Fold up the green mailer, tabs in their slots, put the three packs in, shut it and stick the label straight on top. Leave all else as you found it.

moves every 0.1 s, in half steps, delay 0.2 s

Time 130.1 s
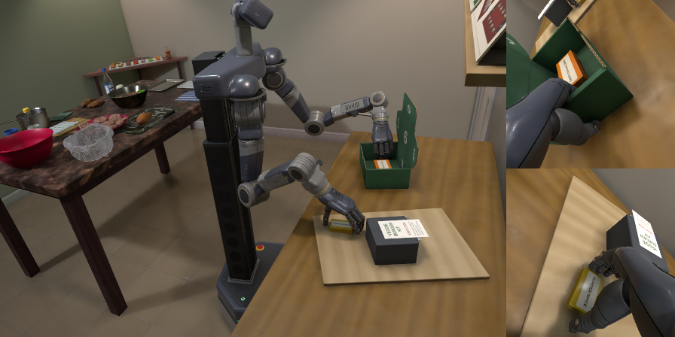C528 R552677476500600500595500467083t515498625i521596625m504596625r488596622l473597606e483671525 L614680585504600495521504598006t516459624i521438625m504439625r487438621l472437609e556657640

Rm500495500r500495500
Rt500503500i500496500m500495500r500495500l500496502
Rt500503500i500495500m500495500r500495500l500496501
Rt500503500m500495500r500495500l500496501
Rt500503500i500495500m500495500r500495500l500495500
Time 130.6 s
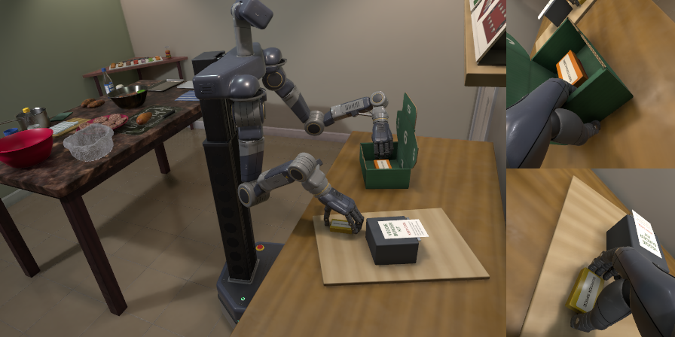C528 R552677476500600500595500467070t515503625i521588625m504588625r488588622l473589609e483671525 L614680585504600495521504598006t516459624i521438625m504439625r487438621l472437609e556657640

Rt500503500i500495500m500495500r500495500l499498500
Rt500503500i500495500m500495500r500495500l499501499
Rt500498500i500495500m500500499r500495500l499503498
Rt500504500i500499500m500500499l499499498
Rt500510500i500498500m500499500r500499500
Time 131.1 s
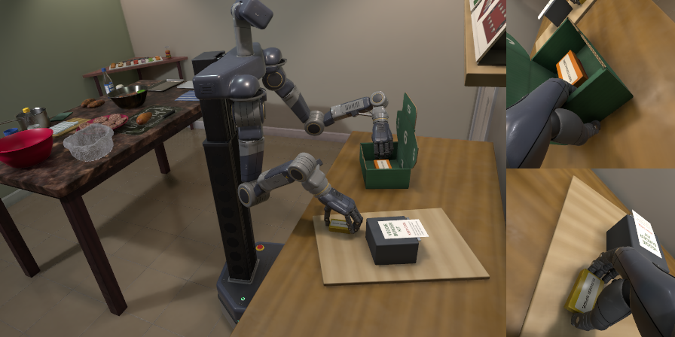C528 R552677476500600500595500467065t516503625i521583625m504583625r488582622l473582611e483671525 L614680585504600495521504598006t516459624i521438625m504439625r487438621l472437609e556657640

Rt500516500i500497500m500497500
R499496502i500495500
R499482502i500493500m500495500l500499500
R500462503
R505442507500498500500
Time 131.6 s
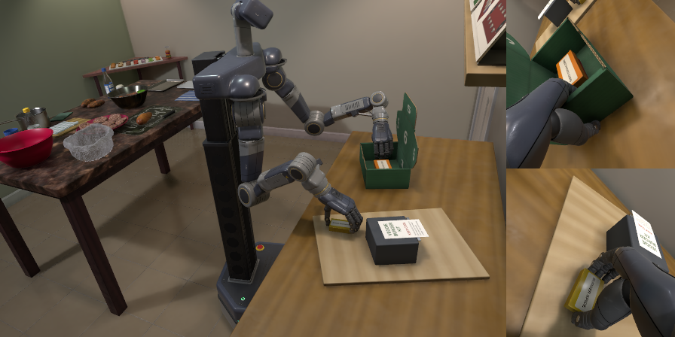C528 R552675476500600500595500467063t516506625i521584626m504583625r488583622l472581609e483671524 L614680586504600495521504598006t516459624i521438625m504439625r487438621l472437609e556657640

R509430515500492500500i500493499e500480418
R519438531502480501500e506476420
R529454544502468501500e515476435
R537462553500462500500e522478445
R538468557500462500500e525478451
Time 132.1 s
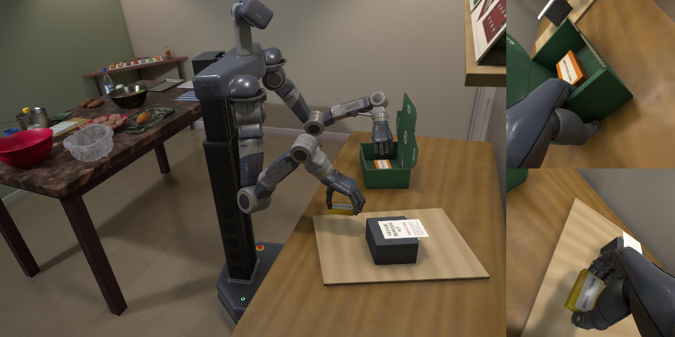C528 R556660482500600500598500481062t516505625i521583625m504583625r488582622l473580609e484666505 L614680585504600495521504598006t516459624i521438625m504439625r487438621l472437609e556657640

R539474560500464500500
R539482560500464500500
R538488557501462498500
R538492554501462498500
R537494556500462500500
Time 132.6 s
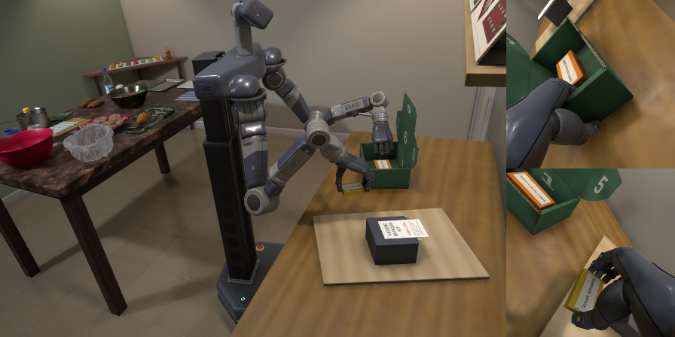C528 R567654497500600500599500516062t516505625i521583625m504583625r488582622l473580609e492660495 L614680585504600495521504598006t516459624i521438625m504439625r487438621l472437609e556657640

R539496560500462500500
R540498561501462498500
R540500561501464498500
R540500561500464500500t499513499
R542498563500462500500e547474487
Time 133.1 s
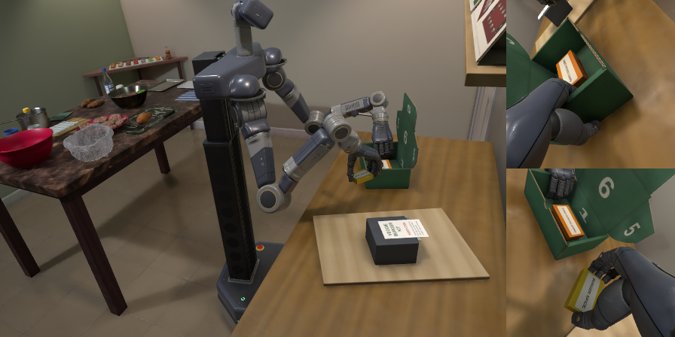C528 R579653515500600500585500553062t516505625i521583625m504583625r488582622l473580609e503655491 L614680585504600495521504598006t516459624i521438625m504439625r487438621l472437609e556657640

R540498561501462498500e550472489
R541500560501462498500
R540500561500462500500
R542498563500464500500
R540498561501464498500
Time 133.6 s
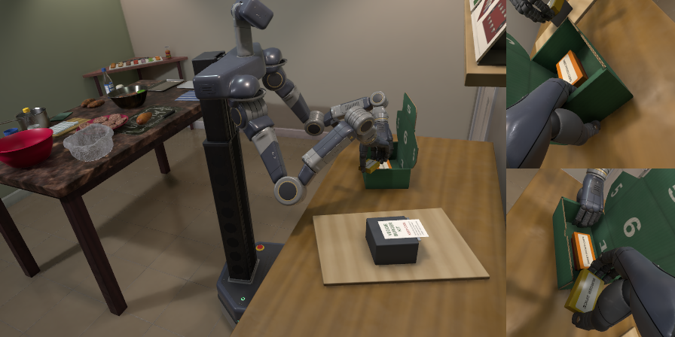C528 R591653531499600500560501580062t515505624i521583625m504583625r488582622l473580609e518648489 L614680585504600495521504598006t516459624i521438625m504439625r487438621l472437609e556657640

R540500561501462498500
R540500561501462498500
R540500561500462500500
R541498560500464500500
R537498556501466498500
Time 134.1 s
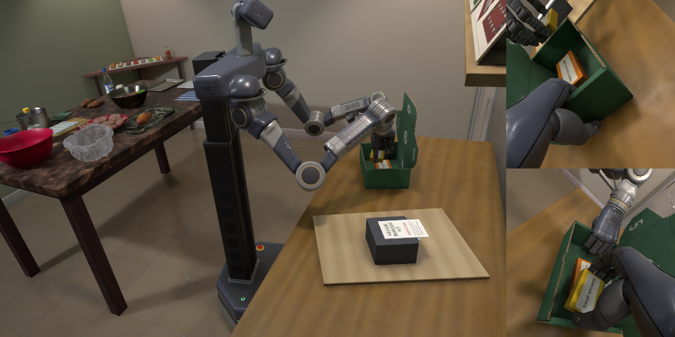C528 R602653548499600500529501596062t515505624i521583625m504583625r488582622l473580609e534639495 L614680585504600495521504598006t516459624i521438625m504439625r487438621l472437609e556657640

R522500536500478497500
hold
hold
hold
hold
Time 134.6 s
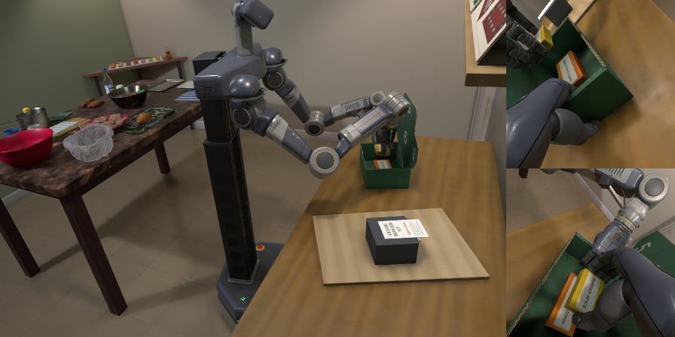C528 R606653554500600500516500599062t515505624i521583625m504583625r488582622l473580609e542634500 L614680586504600495521504598006t516459624i521438625m504439625r487438621l472437609e556657640

hold
hold
R498500499
hold
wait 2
R510518500500498500500
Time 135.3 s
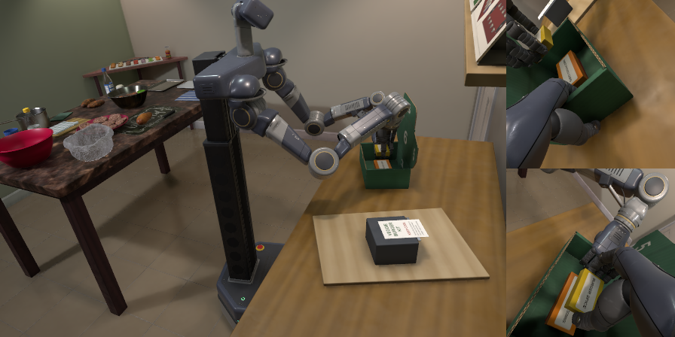C528 R606653553500600500516500599062t515505624i521583625m504583625r488582622l473580609e542634500 L614680586504600495521504598006t516459624i521438625m504439625r487438621l472437609e556657640

R518538500e503500505
R513560500500498500500e495512506
R503568500e486524507
R500558500e488522505
R500538500
